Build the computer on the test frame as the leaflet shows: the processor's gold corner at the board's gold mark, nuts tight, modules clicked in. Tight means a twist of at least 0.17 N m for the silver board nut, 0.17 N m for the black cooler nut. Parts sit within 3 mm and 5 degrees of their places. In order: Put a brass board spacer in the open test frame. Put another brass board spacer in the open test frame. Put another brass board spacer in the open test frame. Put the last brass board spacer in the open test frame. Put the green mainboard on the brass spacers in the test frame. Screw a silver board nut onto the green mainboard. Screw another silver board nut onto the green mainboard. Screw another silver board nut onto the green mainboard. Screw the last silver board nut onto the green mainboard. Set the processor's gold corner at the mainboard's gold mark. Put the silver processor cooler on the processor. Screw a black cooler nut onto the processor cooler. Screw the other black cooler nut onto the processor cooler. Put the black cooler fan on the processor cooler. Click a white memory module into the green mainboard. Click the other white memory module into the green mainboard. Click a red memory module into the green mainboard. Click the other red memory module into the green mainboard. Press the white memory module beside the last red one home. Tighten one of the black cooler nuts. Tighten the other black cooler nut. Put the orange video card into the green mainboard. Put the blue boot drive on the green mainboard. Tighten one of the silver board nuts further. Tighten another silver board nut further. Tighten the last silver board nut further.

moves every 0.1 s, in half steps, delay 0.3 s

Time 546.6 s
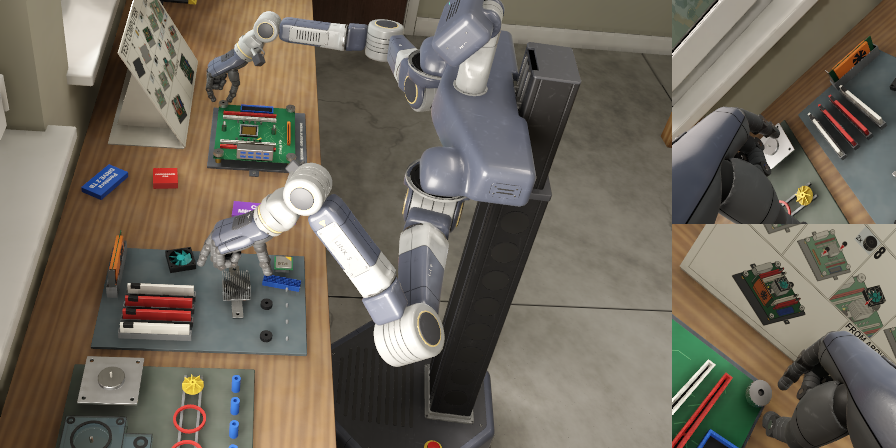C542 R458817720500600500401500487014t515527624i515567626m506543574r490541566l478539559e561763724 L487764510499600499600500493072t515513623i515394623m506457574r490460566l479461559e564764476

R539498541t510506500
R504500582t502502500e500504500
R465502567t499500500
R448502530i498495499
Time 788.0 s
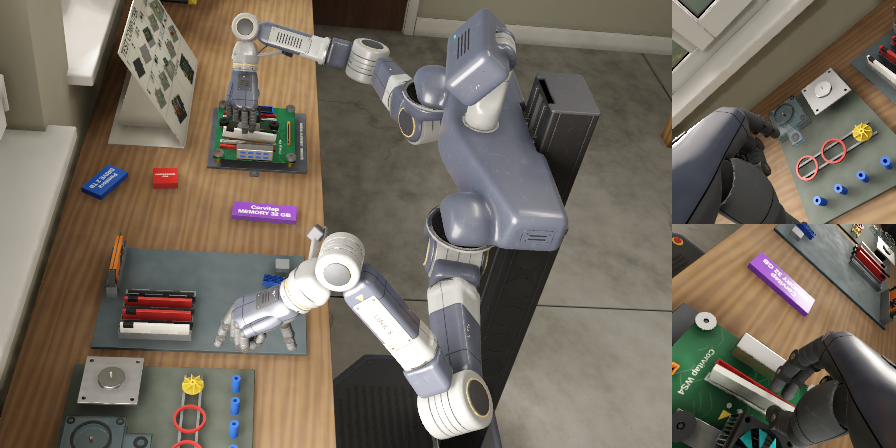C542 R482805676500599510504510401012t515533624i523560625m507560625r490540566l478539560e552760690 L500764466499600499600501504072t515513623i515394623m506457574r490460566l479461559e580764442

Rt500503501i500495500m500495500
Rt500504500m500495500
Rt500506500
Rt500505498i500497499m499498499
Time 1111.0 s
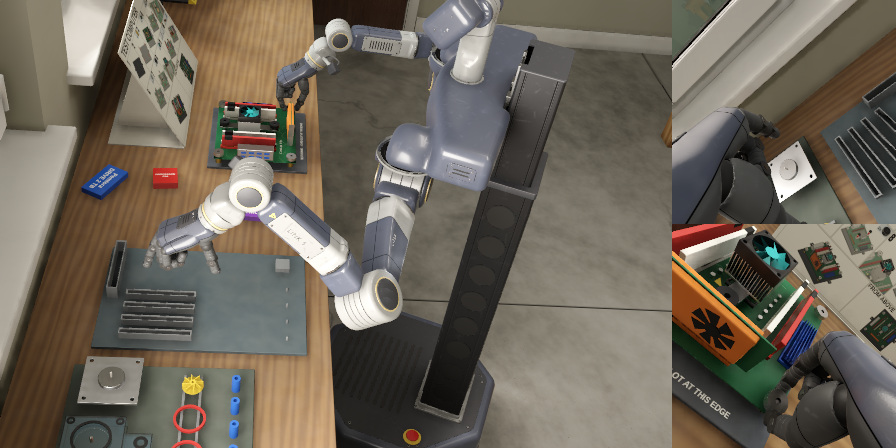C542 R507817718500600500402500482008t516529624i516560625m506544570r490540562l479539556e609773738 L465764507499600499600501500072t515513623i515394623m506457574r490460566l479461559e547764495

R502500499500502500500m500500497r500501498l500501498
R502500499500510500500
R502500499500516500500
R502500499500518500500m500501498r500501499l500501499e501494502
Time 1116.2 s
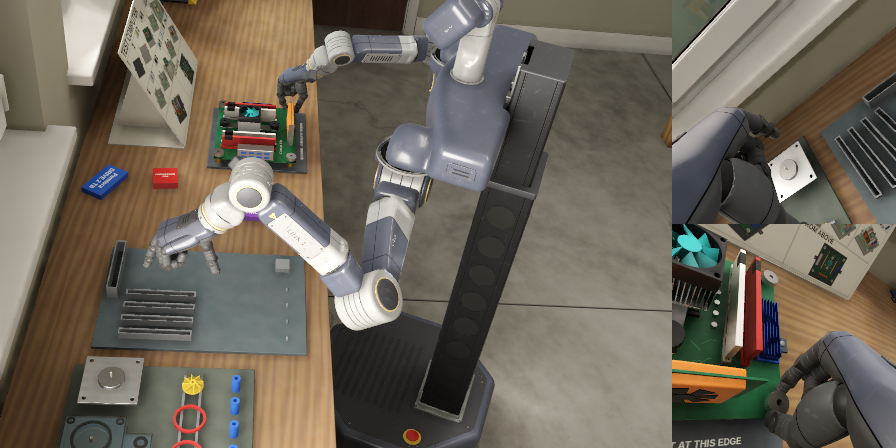C542 R507817718500600500410500543008t515529624i516559625m507545563r490543556l478542551e603774738 L465764507499600499600501500072t515513623i515394623m506457574r490460566l479461559e547764495

hold
hold
hold
hold
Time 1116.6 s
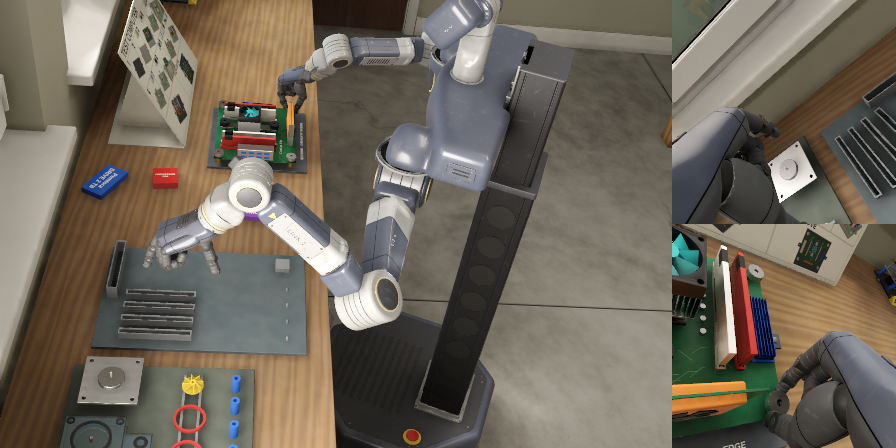C542 R507817718500600500416500554008t515528624i516559625m507545563r490543556l478542551e601775738 L465764507499600499600501500072t515513623i515394623m506457574r490460566l479461559e547764495

hold
hold
R503502501
hold
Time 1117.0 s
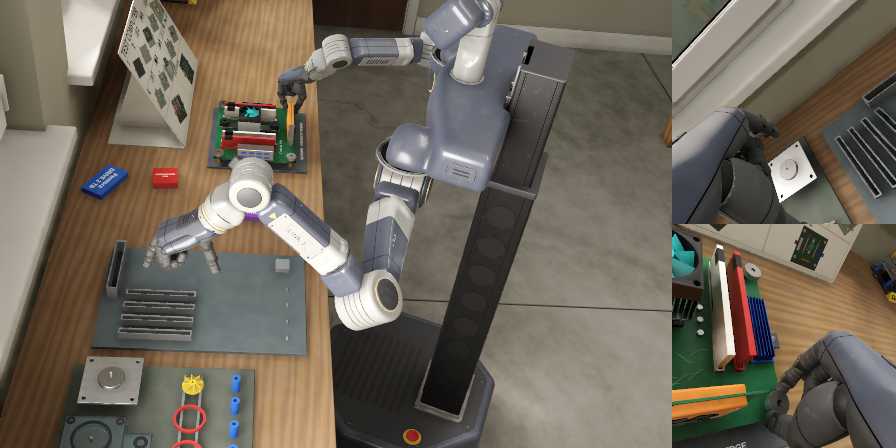C542 R507817718500600500416500554008t515528624i516559625m507545563r490543556l478542551e601775738 L465764507499600499600501500072t515513623i515394623m506457574r490460566l479461559e547764495

hold
hold
hold
hold
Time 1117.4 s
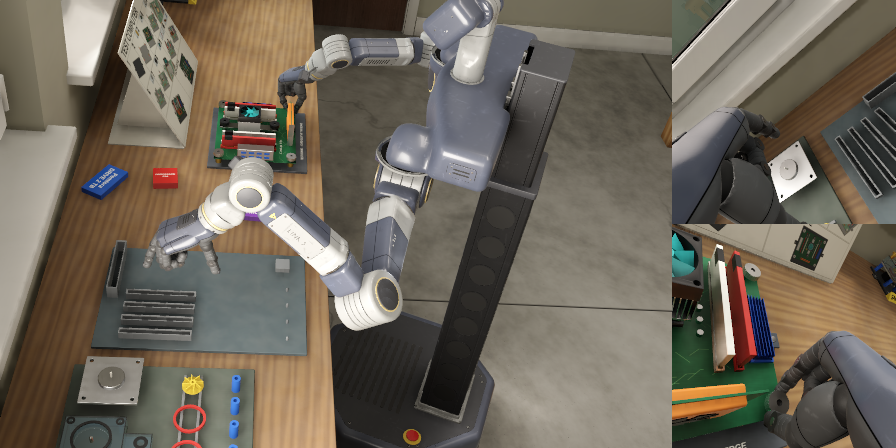C542 R507817718500600500416499555008t516528624i516559625m507545563r490543556l478542551e601775738 L465764506499600499600501500072t515513623i515394623m506457574r490460566l479461559e547764495

hold
hold
hold
R502502499499504498500
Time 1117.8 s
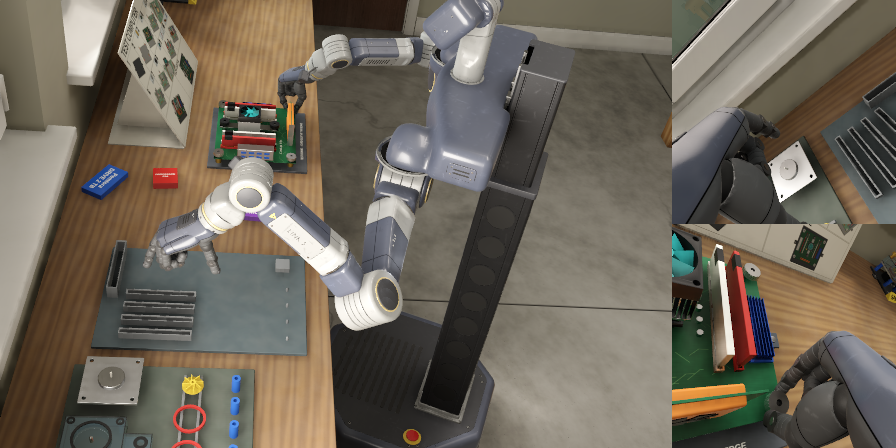C542 R507817718500600500416499555008t516528624i516559625m507545563r490543556l478542551e601775738 L465764507499600499600501500072t515513623i515394623m506457574r490460566l479461559e547764495

R502502499500508500500
R502502499500508500500
R502502499500506500500
R500502500500506500500
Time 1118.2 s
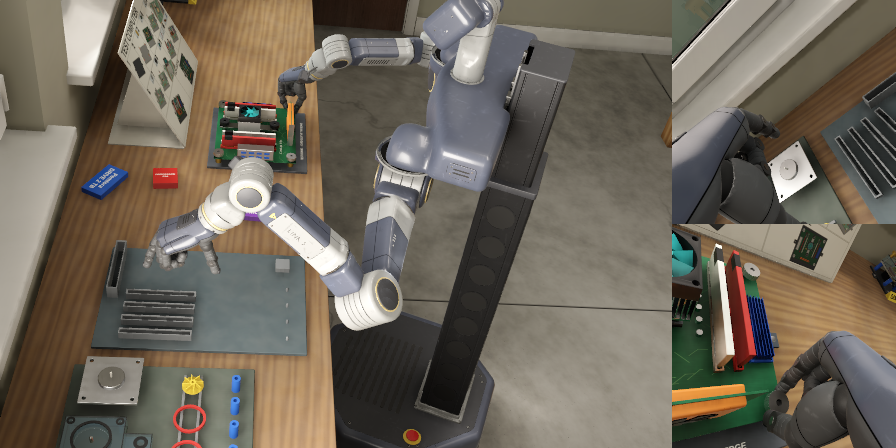C542 R507817718500600500417500556009t516528624i516559625m507545563r490543556l478542551e600775738 L465764507499600499600501500072t515513623i515394623m506457574r490460566l479461559e547764495

R502502499500508500500
hold
hold
hold
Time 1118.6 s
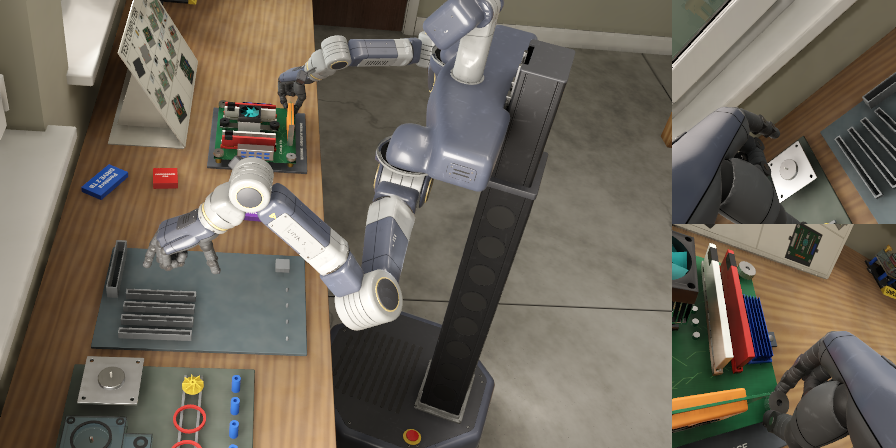C542 R507817718500600500419499559009t516528624i516559625m507545563r490543556l478542551e599775738 L465764507499600499600501500072t515513623i515394623m506457574r490460566l479461559e547764495

hold
hold
hold
hold
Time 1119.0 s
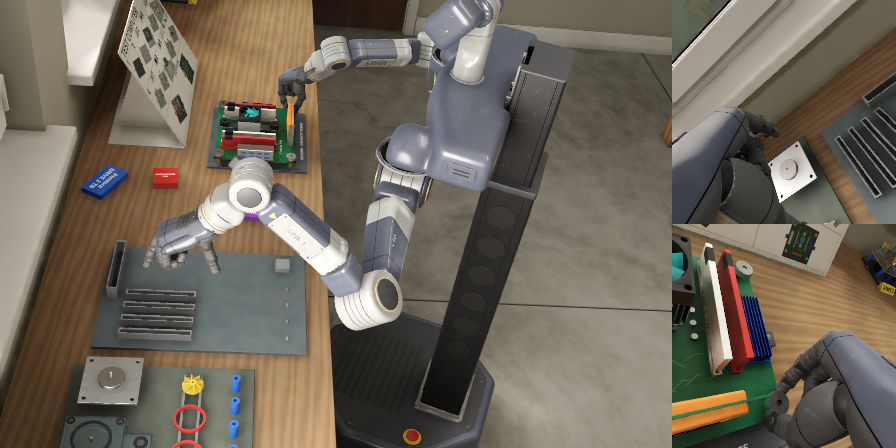C542 R507817718499600501420499560009t516528624i516559625m507545563r490543556l478542551e599775738 L465764507499600499600501500072t515513623i515394623m506457574r490460566l479461559e547764495

hold
hold
hold
hold
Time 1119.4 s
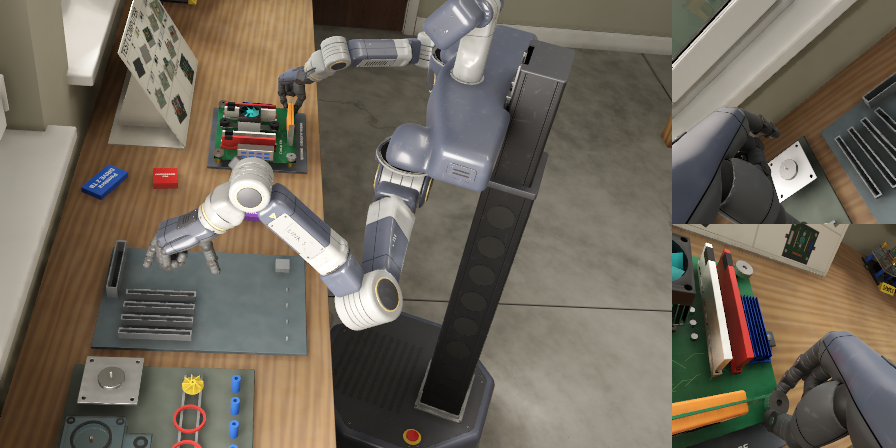C542 R507817718500600501420499560009t517528624i516559625m507545563r490543556l478542551e599775738 L465764507499600499600501500072t515513623i515394623m506457574r490460566l479461559e547764495

hold
hold
hold
hold
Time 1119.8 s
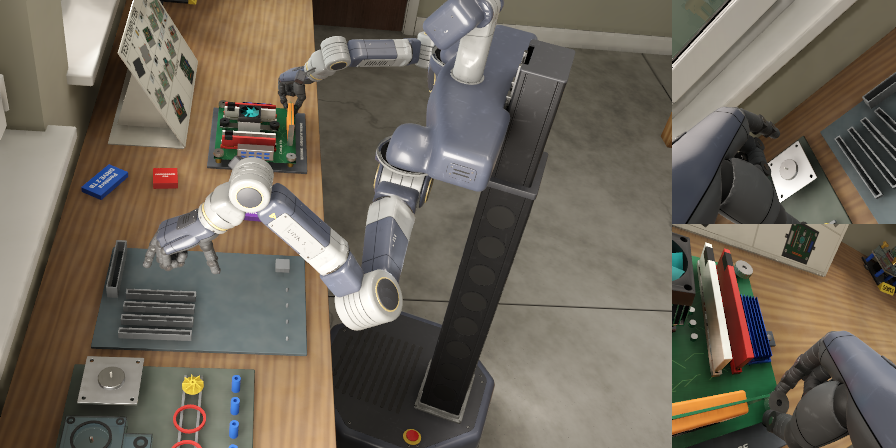C542 R507817718500600501420499560009t517528624i516559625m507545563r490543556l478542551e599775738 L465764507499600499600501500072t515513623i515394623m506457574r490460566l479461559e547764495

hold
hold
hold
hold
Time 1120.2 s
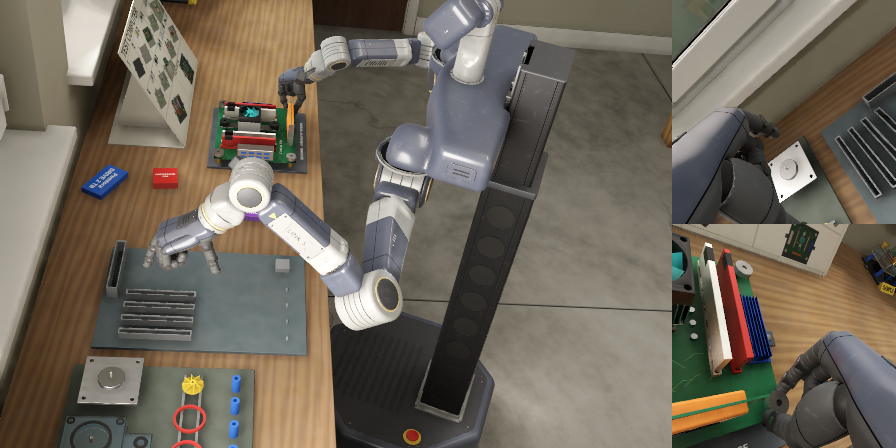C542 R507817718500600501420499560009t517528624i516559625m507545563r490543556l478542551e599775738 L465764507499600499600501500072t515513623i515394623m506457574r490460566l479461559e547764495

hold
hold
hold
Rt507527490i504477490
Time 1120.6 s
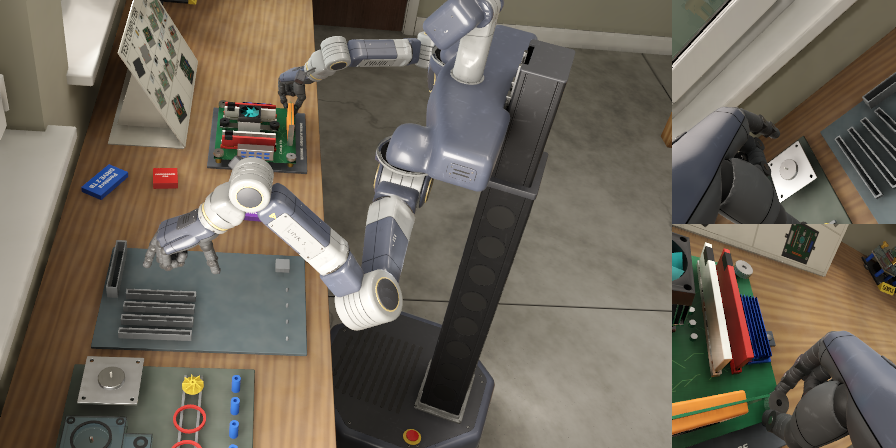C542 R507817718500600501420499560009t518528624i516559625m507545563r490543556l478542551e599775738 L465764507499600499600501500072t515513623i515394623m506457574r490460566l479461559e547764495

Rt502506498i501494498
Rt500499500i500501500
Rt500498500i499502500
Rt501497500i499503500
Rt501496500i499506500m500500501r500500501l500500501
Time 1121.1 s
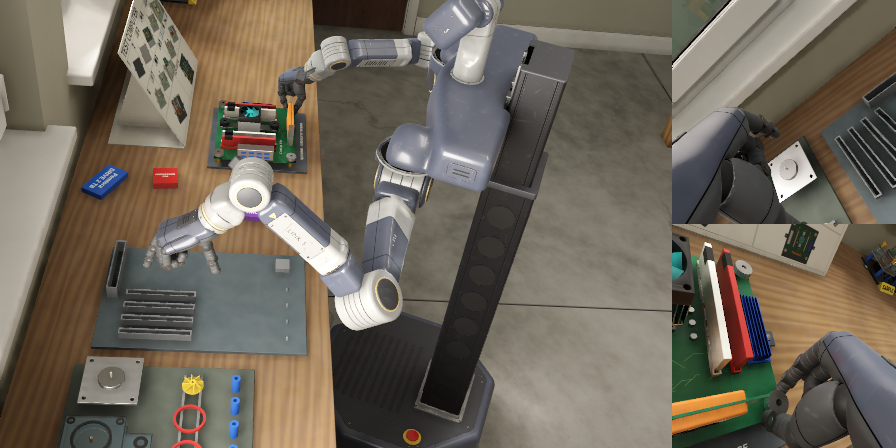C542 R507817718499600501420499560010t517527624i517560625m507545563r490543556l478542551e599775738 L465764507499600499600501500072t515513623i515394623m506457574r490460566l479461559e547764495

Rt499496500i499509500m500499505r500498503l500498504
Rt498499500i499510500m500499504r500498506l500499503
R501500502t498501500i499509500m500499507r500499504l501498505
Rm500499506l500500503
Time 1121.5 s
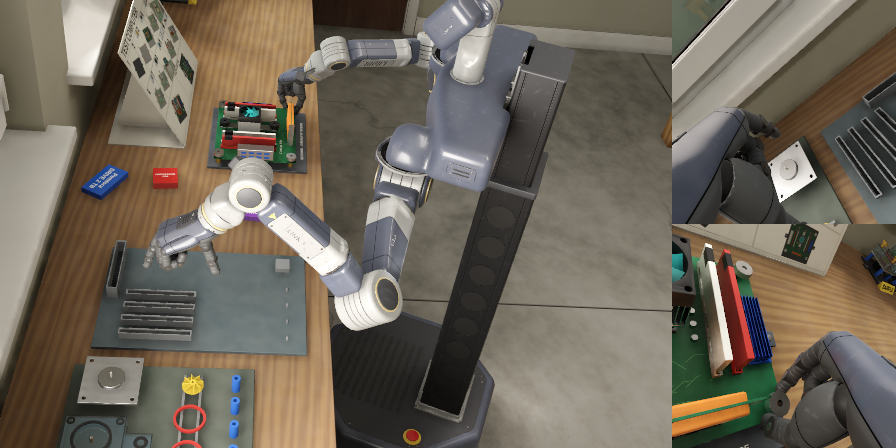C542 R507817718500600501421499561015t518523624i516563625m507545563r490543557l478542551e599775738 L465764506499600499600501500072t515513623i515394623m506457574r490460566l479461559e547764495

Ri500499500m500500506r500500502l500500503
Rl500500502
Rr500500502
Ri500498500r500500502l501500501
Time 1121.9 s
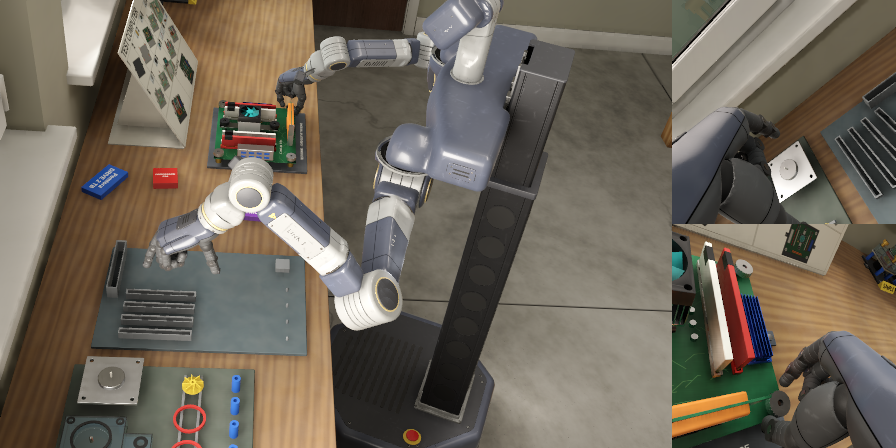C542 R507817718500600500421500561019t516523624i515573625m507543571r490541561l478540556e599776738 L464764507499600499600501500072t515513623i515394623m506457574r490460566l479461559e547764495

Rr500500502l501500501
Rr500500502
Rl500499501
R503500501500496500500r500499501l500499501
R503500501500482500500e517490503
R502500499500468500500
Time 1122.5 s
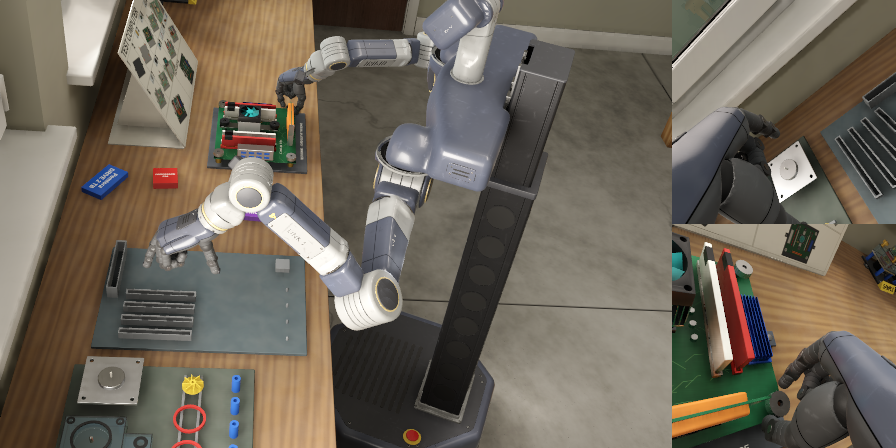C542 R507817718500600500421500561018t516524624i515570625m507543573r490541565l479540559e599775738 L465764507499600499600501500072t515513623i515394623m506457574r490460566l479461559e547764495

R501498502500464500500
R503498501498464501500
R502498499498464501500
R501500497500464500500i501498500m499500501
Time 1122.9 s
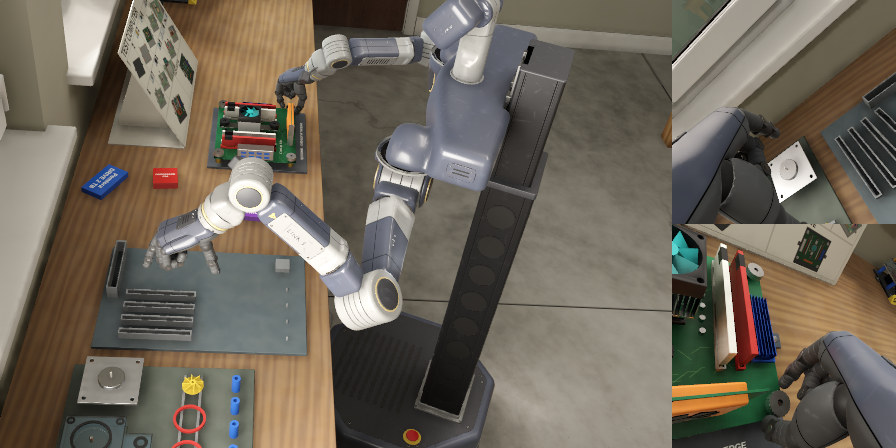C542 R507817718500600501412500547018t516524624i515570625m507543573r490540566l478539560e603774738 L465764507499600499600501500072t515513623i515394623m506457574r490460566l479461559e547764495

R500500493500462500500e511488502
R501498490498462501500
R499498488497462499500i501497500
R500500486497462499500i502496500
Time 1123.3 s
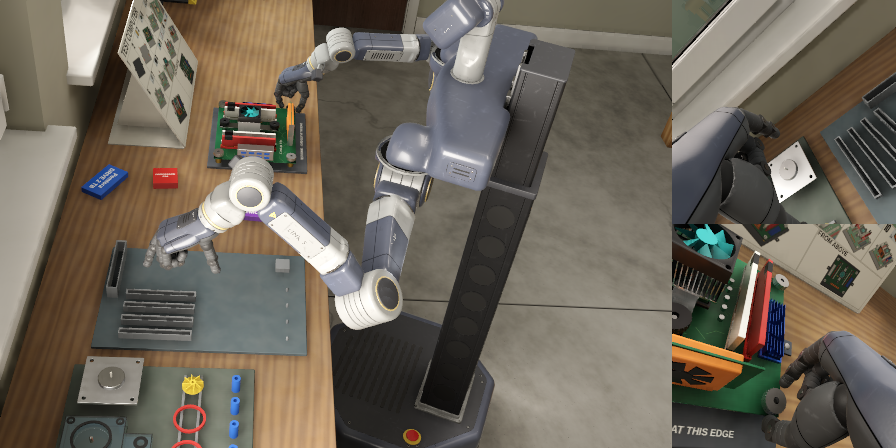C542 R507817720500600501402500521019t516524624i514571625m506543574r490540566l478539560e608772739 L465764507499600499600501500072t515513623i515394623m506457574r490460566l479461559e547764495

R499498481498460501500
R500498478497464502500e496500501
R501498476496478501500i502496500
hold
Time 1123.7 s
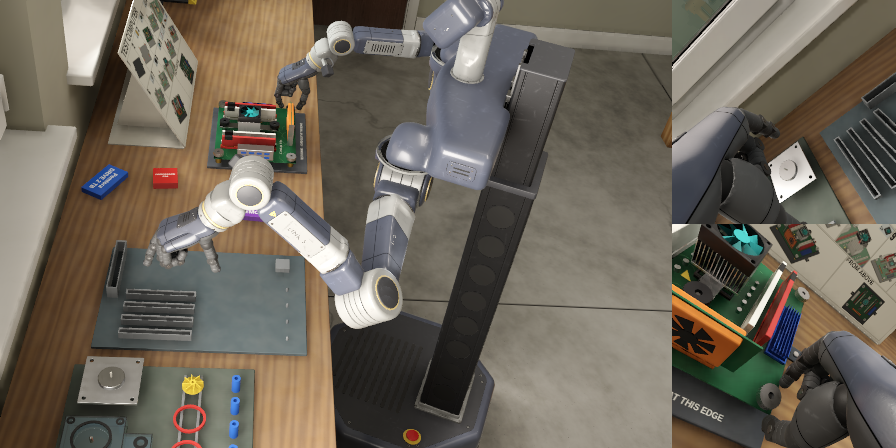C542 R507817721500600502400500495018t516524624i514571626m506543574r490540566l478539560e609771739 L465764507499600499600501500072t515513623i515394623m506457574r490460566l479461559e547764495

hold
hold
hold
Ri503497499
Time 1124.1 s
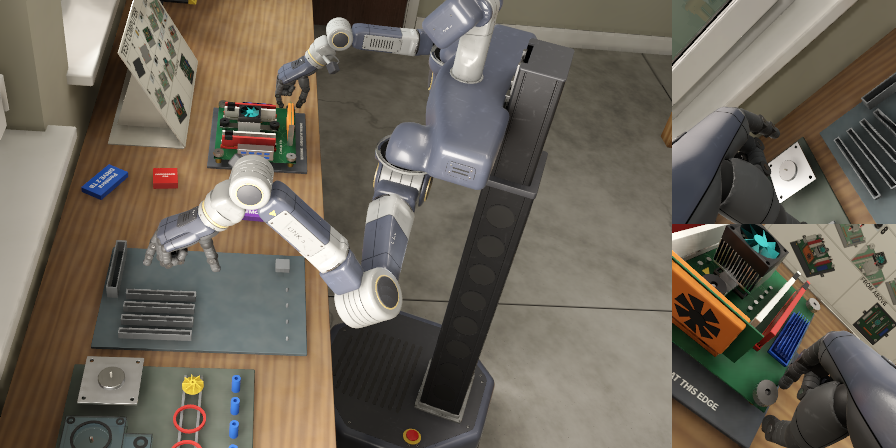C542 R507817722499600502401499484018t516524624i514569626m506543574r490540566l478539560e609770739 L465764507499600499600501500072t515513623i515394623m506457574r490460566l479461559e547764495

R502496470i503498499
R502490470
R502484470
R503482486i501500500
R502488499i499502500
R502504503
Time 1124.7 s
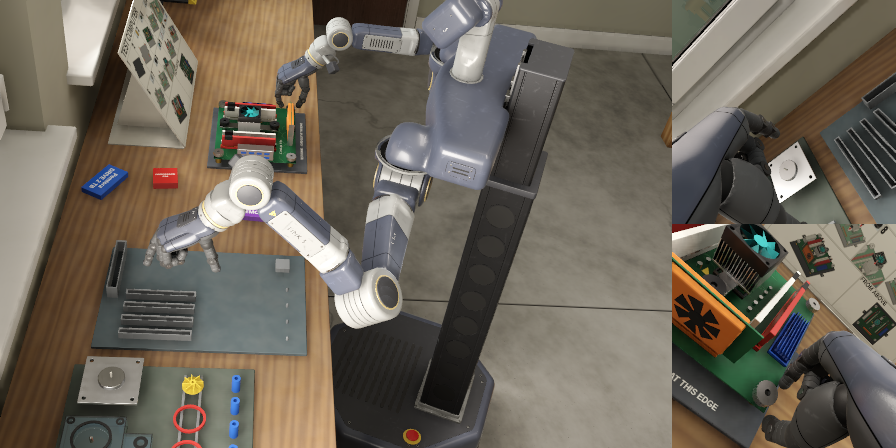C542 R507816719499600500402499483017t515524624i517568625m506543574r490540566l478539560e609770739 L465764507499600499600501500072t515513623i515394623m506457574r490460566l479461559e548764495

R502514503i498502500
R503516501
R502512499
hold
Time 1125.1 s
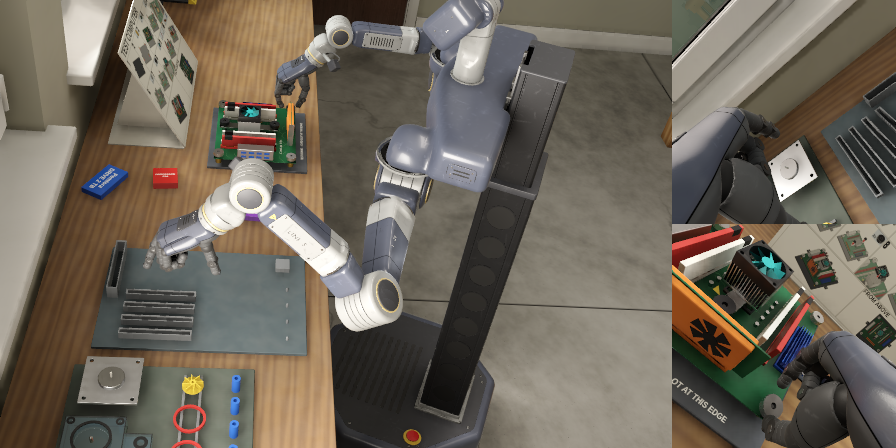C542 R507815718500600500402500482018t515524624i516569625m506543574r490540566l478539560e609770739 L465764506499600499600501500072t515513623i515394623m506457574r490460566l479461559e547764495

hold
hold
hold
hold
